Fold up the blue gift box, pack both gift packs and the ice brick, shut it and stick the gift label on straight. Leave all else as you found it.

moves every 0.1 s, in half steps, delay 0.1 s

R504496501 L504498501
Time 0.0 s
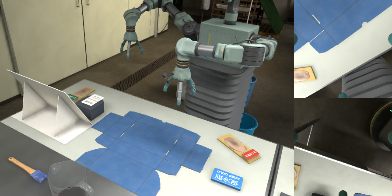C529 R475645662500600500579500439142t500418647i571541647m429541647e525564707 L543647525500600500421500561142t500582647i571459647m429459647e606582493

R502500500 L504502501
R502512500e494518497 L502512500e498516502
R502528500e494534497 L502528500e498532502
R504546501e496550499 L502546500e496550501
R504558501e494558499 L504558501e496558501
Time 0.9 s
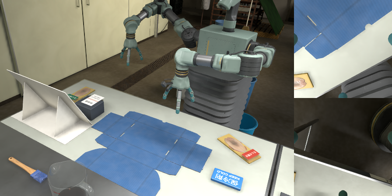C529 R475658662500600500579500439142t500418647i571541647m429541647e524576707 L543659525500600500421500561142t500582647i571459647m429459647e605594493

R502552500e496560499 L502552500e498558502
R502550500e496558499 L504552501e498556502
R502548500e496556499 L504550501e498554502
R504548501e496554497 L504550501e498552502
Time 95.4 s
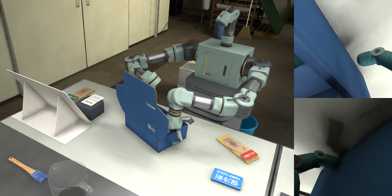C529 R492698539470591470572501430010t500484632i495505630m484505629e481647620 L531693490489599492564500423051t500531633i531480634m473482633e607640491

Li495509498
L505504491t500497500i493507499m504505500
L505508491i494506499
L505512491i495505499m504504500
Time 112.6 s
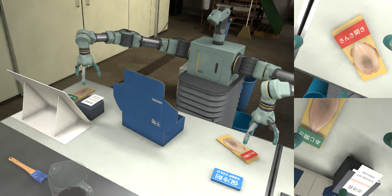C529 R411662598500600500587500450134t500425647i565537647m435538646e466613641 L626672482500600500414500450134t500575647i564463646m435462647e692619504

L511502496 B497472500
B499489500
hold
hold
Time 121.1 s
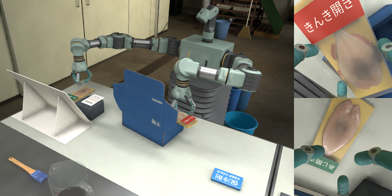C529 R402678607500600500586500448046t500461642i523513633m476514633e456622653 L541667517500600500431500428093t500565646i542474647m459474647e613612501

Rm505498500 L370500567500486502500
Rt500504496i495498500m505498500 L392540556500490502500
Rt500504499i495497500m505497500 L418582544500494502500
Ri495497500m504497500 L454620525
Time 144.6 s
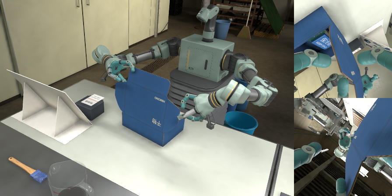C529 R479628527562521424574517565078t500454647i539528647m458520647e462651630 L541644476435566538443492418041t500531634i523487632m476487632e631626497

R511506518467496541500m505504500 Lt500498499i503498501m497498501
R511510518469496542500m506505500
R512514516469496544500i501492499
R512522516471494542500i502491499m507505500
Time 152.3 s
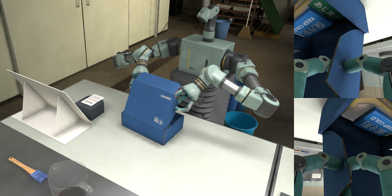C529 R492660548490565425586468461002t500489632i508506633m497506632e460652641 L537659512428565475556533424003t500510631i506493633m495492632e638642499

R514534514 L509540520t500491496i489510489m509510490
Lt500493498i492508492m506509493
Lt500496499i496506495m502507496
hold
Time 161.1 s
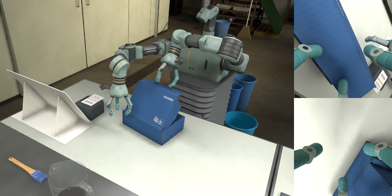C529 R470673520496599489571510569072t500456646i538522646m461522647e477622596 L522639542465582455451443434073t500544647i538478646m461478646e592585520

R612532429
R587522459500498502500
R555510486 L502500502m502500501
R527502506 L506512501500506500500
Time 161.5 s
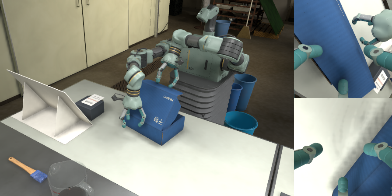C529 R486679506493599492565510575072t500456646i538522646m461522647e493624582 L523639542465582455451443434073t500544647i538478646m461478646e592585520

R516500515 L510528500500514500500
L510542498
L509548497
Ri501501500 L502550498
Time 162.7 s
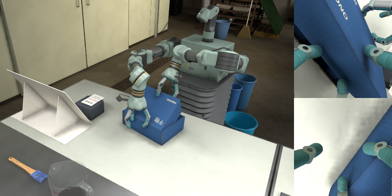C529 R490679508493599492565511575071t500456646i538521646m462521647e491625583 L524659541463582457447443437072t500544647i538478646m464477646e589598514

Rm500502499 L502518502t500499500m498501500
hold
Ri500504501m500502500 Lm498502500
hold
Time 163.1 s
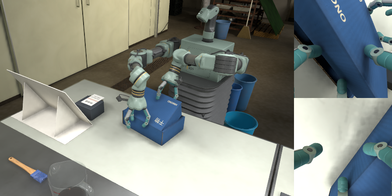C529 R490679508493599492565511575071t500456646i538521646m462521646e491625583 L524664542463582457447443437073t500545647i538477647m463476647e588600514

Lt500498500m499502500
Rm500502500 L500504500i501502500m498503500
L501512504
L503520505
Ri501504499 L503526507
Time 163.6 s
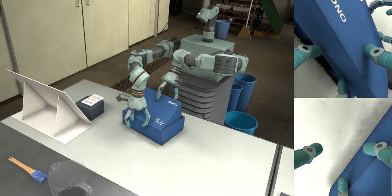C529 R490679508493599492565511575071t500456646i538522647m462522646e491624583 L524665542463582457447443437073t500545647i538477647m462477647e588601514

L503528507t500497500
L503528507m500503500
L501524504505500495500
L500518502512500490500i496503499m503504499
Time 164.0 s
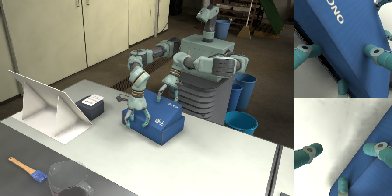C529 R490679507493599492565511575071t500456646i538522646m462522646e491625583 L525670543463582457447443437074t500545647i539477647m461477647e587604514

L498510500519500483500t500494499i492505498m508505498
Rm500502501 L498506498523500479500m508505499
Ri501505501 L498504498526500478500t500496500i496503500m505504500
Rm499502501 L498504500528500478500t500499500i500502500m500502500
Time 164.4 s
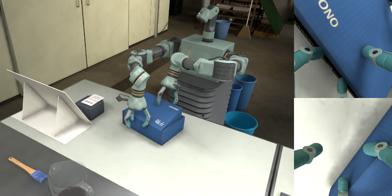C529 R490679508493599492565511575071t500456646i538522646m462522647e491625583 L525672543471589465442455432065t500541646i533479645m467478646e587607513

L500504500528500478500t500501500i502501500m498501500
L500504502528500478500t500502500i503501500m497501500
Rm500502500 L503504505526500478500t500503501
Ri501504500 L503502507526500478500t500502501
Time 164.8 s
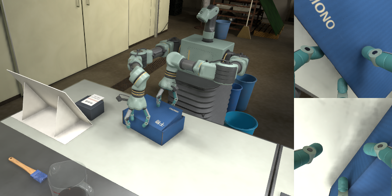C529 R490679507493599492565511575072t500456646i538522647m462522647e491624583 L526673544482596480437473427066t500541645i535479646m465479646e589610511

L505502507526500478500
Rm500501499 L505502507528500478500t500502501i502498501m498499501
L505508507523500481500
L505516507518500487500m498499500
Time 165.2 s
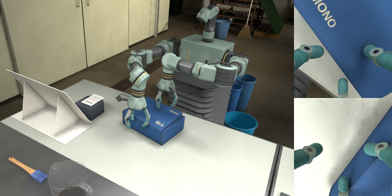C529 R490679508493599492565510575072t500456646i538523647m462523647e491624583 L527674545495600494435492424071t500545647i537479646m463479647e588612511

L505518507511500492500i501500500
Ri500502499m499500500
L503506505503500496500
Rm500499500 Lt500497499
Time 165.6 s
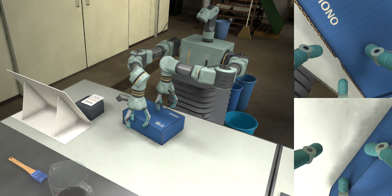C529 R490679508493599492565510575072t500456646i538523646m462523646e491624583 L527676546499600500435499424073t500546647i538478647m462478646e588615510

Ri500502500
hold
L502500502t500497500
Ri500501500 Lt500496500
R500494502t500504495i496498495m504498495 Lt500493495i497502495m504502495
R490476502t500508492i489493487m511494487 Lt500490492i490506486m510506486
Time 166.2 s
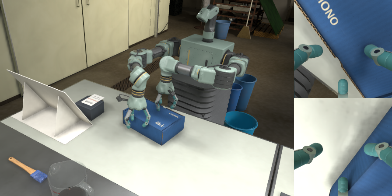C529 R490680508493599492565510575071t500457646i538523646m462522646e491624583 L527676546499600500435499424072t500544646i538478646m462478646e588615510

R476454500t500511488i489493488m510494488 L502496502t500489488i490506487m510506487
R464438500t500510492i498498498m502499498 L506476501t500489491i491505492m509505492
R465434505t500503499i498498501m502499501 L510458500i491505498m509505498
R479446533500498500500t500495504i499499498m501499498 L514450498i496502499m504502499
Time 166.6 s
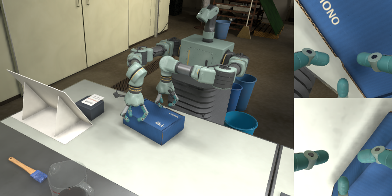C529 R486673507493599492565510575049t500469634i529517636m471517636e492621583 L528675546500600500435500424043t500529634i526485633m474485633e588615510

R496458564502498498500t500497499 L514452498t500498499i496502499m504503499
R508470592t500503496i499499497m501499497e422492571 L507456493500504502500t500498500i499501499m501501499
R516472616505498497500t500504496i501501500m499501500e415498588 L481458467500522516500t500503501i494503498m506503498
R521470635505498497500t500506496i494497497m506497497 L452458434501542531500t500497500i499501500m501501500
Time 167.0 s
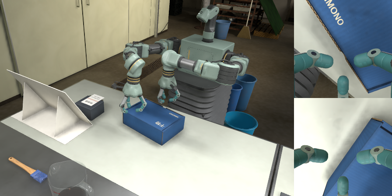C529 R485666517494600493565509576046t500468634i526515633m474515633e484616590 L529667545499600500434500425034t500526633i521488632m479488632e590609510

R524468645505498497500t500501499i499499499m501499499 L431458408499556542500t500496498i497502499m503502499
R527466650505496495500i496498498m504497498 L425458397497560548500t500496499i501499501m499499501
R527466650507496495500t500503499i493496497m507496497 L421458395490562551500m499499501
R525466650507496495500t500501500i501501501m499501501 L421458395486560552500
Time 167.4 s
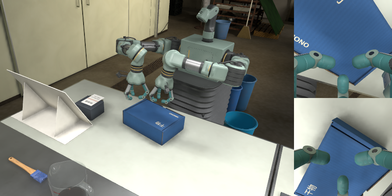C529 R488661541496600495563507577039t500470632i523513631m477513632e470615608 L517660530477597504416482448029t500523632i519489632m481489632e597609507

R525466652507498495500 L421460397482560552500
R525468652507498495500 L421460397478558553500
R525466650507498495500 L421460397473556555500
R524468641507496495500 L424464401473550556500
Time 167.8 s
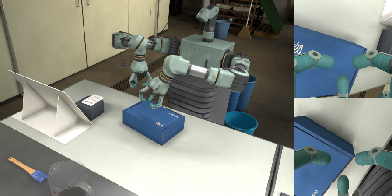C529 R492656566498600497562503578040t500472632i524514632m476514633e462613626 L502654512451587508414453482030t500523632i519488633m480489632e601614504

R518476602i501500500 L436484431480534564500
L451506466493516572500
L463524492504504578500
L469528503510500580500
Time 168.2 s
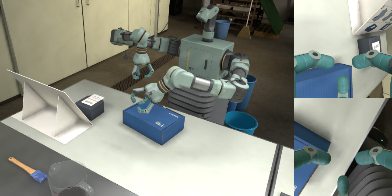C529 R494653582500600499561501579041t500472632i525514633m475514633e459612639 L490651502424564512436424503030t500523632i519488633m480489632e603626503

L470528508512500581500
L472526510510498577500
L481518507508498554500
L491508505505498531500
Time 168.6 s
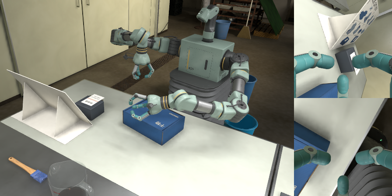C529 R495653582500600500561500579041t500472632i525514633m475514633e459612639 L484655502404525514475403498030t500523632i519488633m480489632e609653504

hold
L501498504
L501498504500500500500
hold
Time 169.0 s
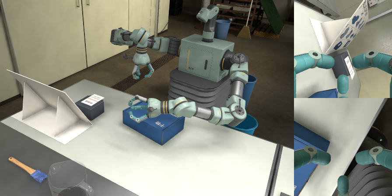C529 R495653582500600500561500579041t500472632i525514633m475514633e459612639 L484656502402516514483401496030t500523632i519488633m480489632e609662507

hold
hold
B500499500
B498495503
B496490506
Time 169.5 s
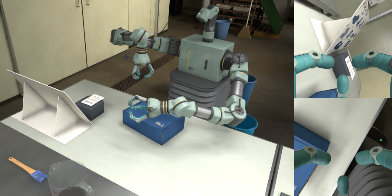C529 R495653582500600500561500579041t500472632i525514633m475514633e459612639 L483656502402516514483402496030t500523632i519488633m480489632e609661507

B494484510
B492479512
B490474515
B488469518
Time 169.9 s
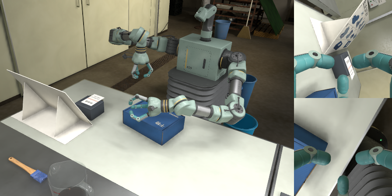C529 R493652585500600500559500581041t500472632i525514633m475514633e455612641 L484656505402516511483402496030t500523632i519488633m480489632e608661513

B487464522
R499498504 B486459525
B484455527
B482451529
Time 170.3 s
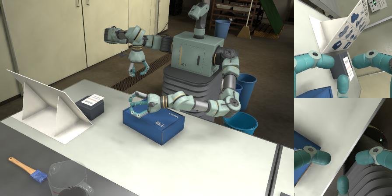C529 R487652592500600500554500584041t500472632i525514633m475514633e446612646 L483656512401516505483402495030t500523632i519488633m480489632e607661528

B481447532
B480443534
B479440535
B478438537
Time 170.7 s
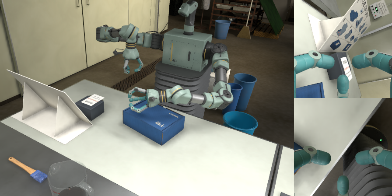C529 R478652602500600500546500589041t500472632i525514633m475514633e432612652 L481656521401516496484402493030t500523632i519488633m480489632e603661549

B478436539
B477433540
B476431541
B476430541
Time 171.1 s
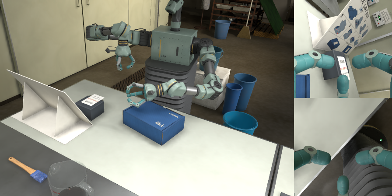C529 R465652613500600500535500594041t500472632i525514633m475514633e414612657 L478656533403516485485402491030t500523632i519488633m480489632e596661574

B476430542
B476429542
B475429542
B475430542
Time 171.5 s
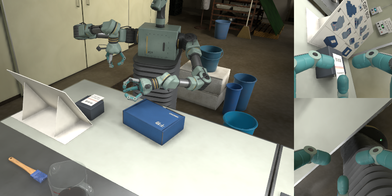C529 R450652623500600500523500597041t500472632i525514633m475514633e393612660 L473656545405516472486402489030t500523632i519488633m480489632e585661601

B476431542
B477432541
B477433539
B478435538
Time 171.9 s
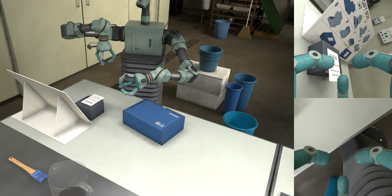C529 R434652631500600500511500599041t500472632i525514633m475514633e373612661 L466655557409516461487402488030t500523632i519488633m480489632e570661626

B479438537
B479442535
B480445533
B482448531
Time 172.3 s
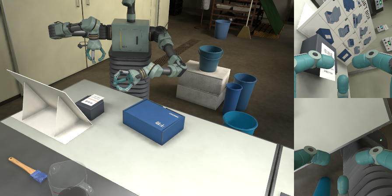C529 R418653636500600500500500600041t500472632i525514633m475514633e355612659 L458656566414517451489402486030t500523632i519488633m480489632e555661647

B483452529
B484456526
B486461524
B487466521
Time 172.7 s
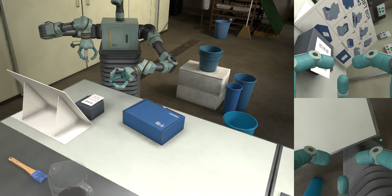C529 R406653639500600500491500600041t500472632i525514633m475514633e341612656 L452656573419517444490402485030t500523632i519488633m480489632e541661662

B489470518
B491475515
B493481512
B494486508
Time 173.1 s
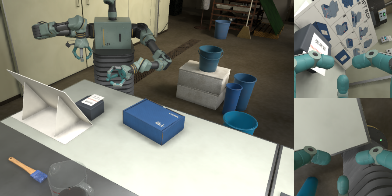C529 R399653640500600500485500599041t500472632i525514633m475514633e333612654 L448656577422517439491402485030t500523632i519488633m480489632e532661670

B497491505
hold
hold
hold
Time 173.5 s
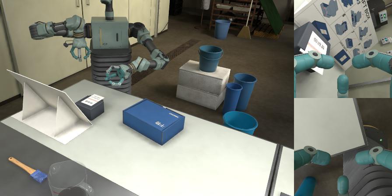C529 R396653641500600500484500599041t500472632i525514633m475514633e330612653 L447656578423517438491402485030t500523632i519488633m480489632e529661673

hold
hold
hold
hold
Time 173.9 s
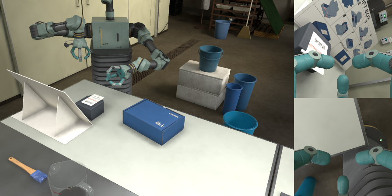C529 R396653641500600500484500599041t500472632i525514633m475514633e330612653 L447656578423516438491402485030t500523632i519488633m480489632e529661673

hold
L495540507
L488584510
L484620514500502500500
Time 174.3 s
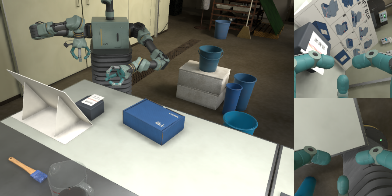C529 R396653640500600500484500599041t500472632i525514633m475514633e330612653 L447657578423516438491402485030t500523632i519488633m480489632e529662673

L484622512
L489586508
L493544507
hold
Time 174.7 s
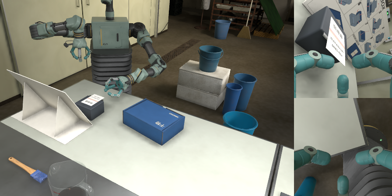C529 R396653640500600500484500599041t500472632i525514633m475514633e330612653 L444676579423517439491402485030t500523632i519488633m480489632e524674677

hold
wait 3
L502496502
L504496503
hold
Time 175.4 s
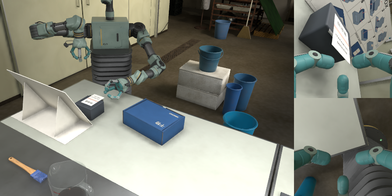C529 R396653641500600500484500599041t500472632i525514633m475514633e330612653 L444678580423516439491402485030t500523632i519488633m480489632e524675677

hold
hold
L492506489
L482516475
L467520464
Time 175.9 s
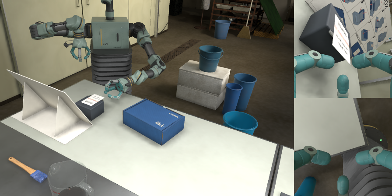C529 R396653641500600500484500599041t500472632i525514633m475514633e330612653 L444678579423516439491402485030t500523632i519488633m480489632e523675677

L461516464500498500500
L462508470
L469504477
L480500487
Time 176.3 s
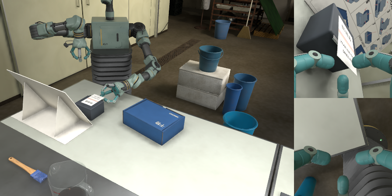C529 R396653640500600500484500599041t500472632i525514633m475514633e330612653 L438682573423516438491402485030t500523632i519488633m480489632e514675673

hold
hold
hold
hold
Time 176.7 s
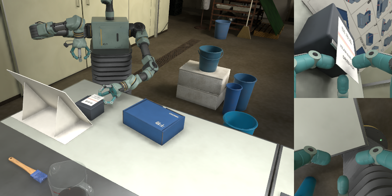C529 R396653641500600500484500599041t500472632i525514633m475514633e330612653 L436682570423516438491402485030t500523632i519488633m480489632e510675672

R502512460495524503500 Lt500495500i496503500m504502500
R504526420491548507500
R506538386487568508500 L502494502t500495500i496503500m504503500
R505540375482574509500 Lt500496500i496503500m504503500
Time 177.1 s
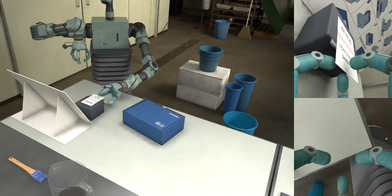C529 R396655633498600498500502600041t500472632i525514633m475514633e331612652 L436682571423516438491402485022t500519632i516491633m483490633e510675672

R506540373481574507500 Li496502500m504503500
R506540373479574507500 L499494504t500497500i495502500m504502500
R504542373477574505500 L499492504t500496500i495502500m504502500
R504538381477570503500 Lt500496500i495503500m504502500
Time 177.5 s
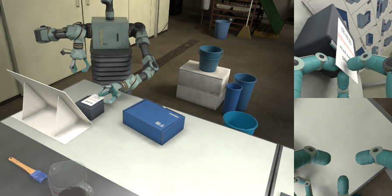C529 R397663611491599490541513590041t500472632i525514633m475514633e339615647 L436682570423517438491402485013t500515632i511493633m488493633e510675671

R503528415484550501500 L501494504t500496500i496503500m504502500
R503512456490528500500 Lt500496500i495503500m505502500
Lt500496500i495503500m505503500
Lt500501500m505503500
